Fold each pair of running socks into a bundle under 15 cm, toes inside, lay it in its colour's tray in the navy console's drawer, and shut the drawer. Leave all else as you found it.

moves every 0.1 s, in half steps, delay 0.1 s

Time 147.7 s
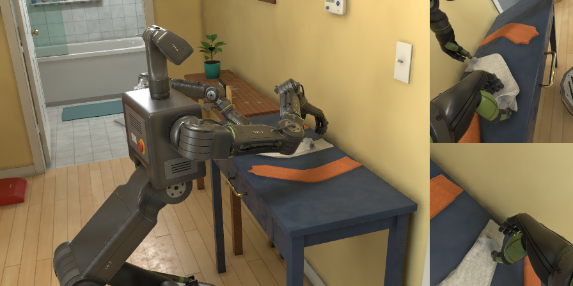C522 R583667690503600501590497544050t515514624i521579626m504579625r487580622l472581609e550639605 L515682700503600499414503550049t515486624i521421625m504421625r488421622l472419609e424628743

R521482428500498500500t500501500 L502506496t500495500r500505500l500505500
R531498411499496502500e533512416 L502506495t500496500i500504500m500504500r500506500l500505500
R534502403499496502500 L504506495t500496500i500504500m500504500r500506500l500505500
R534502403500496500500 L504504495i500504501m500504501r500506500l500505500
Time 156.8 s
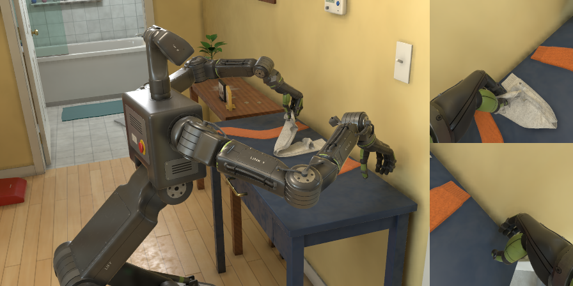C522 R616669598502600501584497555045t515517624i521576626m504577625r487578622l472580609e549642528 L569654692502600500401502485000t513464625i521449626m504449626r488453622l473451609e475613730

L554576497501474498500
L540582498501474498500
L524574500500478500500e532528473
L511556500500484500500t509452472
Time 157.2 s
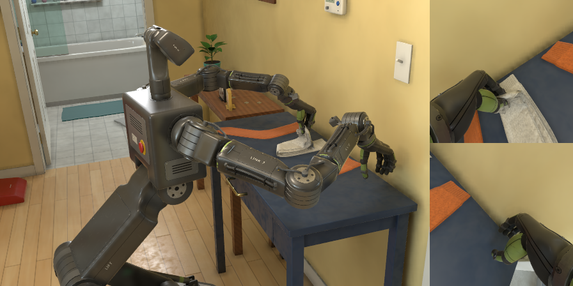C522 R616669598502600501584497555045t515517624i521576626m504577625r487578622l472580609e549642528 L580671691502600501406502466000t513464625i521449626m504449626r488453622l473451609e486620722

L504526502501492498500t506466483i498516492m500507495r499493501l498494501
L498504499t503495496i500493500m500489498r499483501l497484501
Lt502517500i499479500m500475501r499475500l499476501
L497496501t502522500i499478500m501479499r500481500l501482500
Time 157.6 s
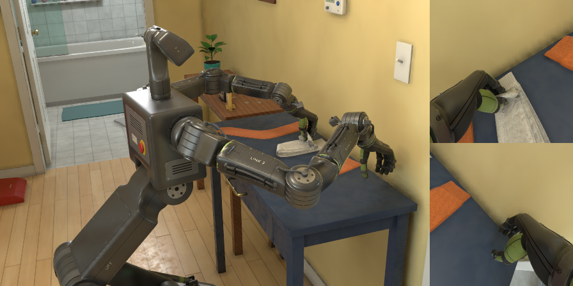C522 R616669598502600501584497555045t515517624i521576626m504577625r487578622l472580609e549643528 L581676691503600501408503462007t514463623i522442626m504438625r486438622l470437611e489623720

Lt501523501i499479499m500484500r501490499l501488499
Lt500509500i500491499m500496499r501493500l501492498
Lt500501500i500498500
Li500501500
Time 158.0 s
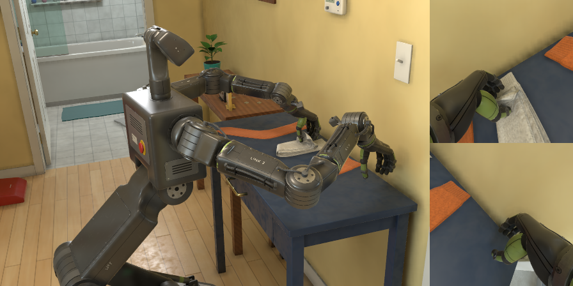C522 R616669598502600501584497555045t515517624i521576626m504577625r487578622l472580609e549643528 L581676691503600501408503462044t515483624i521424625m504424625r487425622l472423609e489623720

L497498503
hold
L497498503
hold
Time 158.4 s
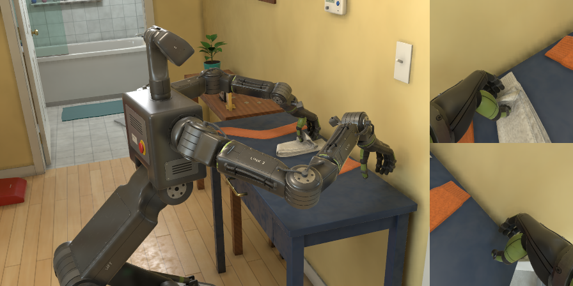C522 R616669598502600501584497555045t515517624i521576626m504577625r487578622l472580609e549643528 L581676692503600501408503462042t515482625i521425625m504424625r487424622l472422609e488623720

hold
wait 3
L484478493
L469458486
L459452484
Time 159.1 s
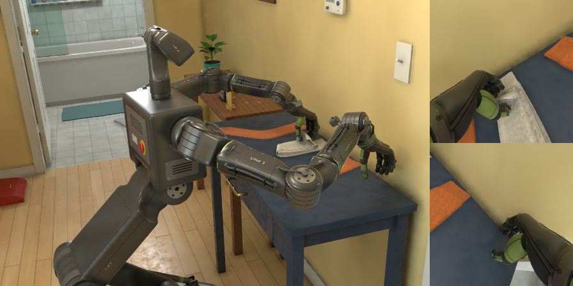C522 R616669599502600501584498555045t515517624i521576626m504577625r487578622l472580609e549643528 L579673691503600501408503462042t515482625i521425625m504424625r487424622l472422609e488622721

L452460485t500504500i500496500m500497500r500496500l500497500
L440474482499502502500
L429484482499506502500t500505500i500495500m500495500r500495500l500495500
L421490480500506500500t500504500i500496500m500495500r500496500l501497500e461488529
